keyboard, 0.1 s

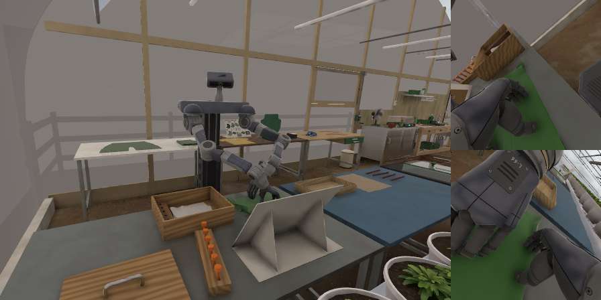R 257 571 1148, -1 100 0, 89 0 46, 58, tips 15 10 124, 21 83 125, 4 83 125, -13 84 122, -27 86 109. L 200 569 1259, -1 100 0, 89 0 46, 59, tips 15 -10 124, 21 -83 125, 4 -84 125, -13 -84 122, -27 -85 110. Base. Camera 589, 1 23 97, 100 -3 0

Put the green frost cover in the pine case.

R> f1 L> f1 w1
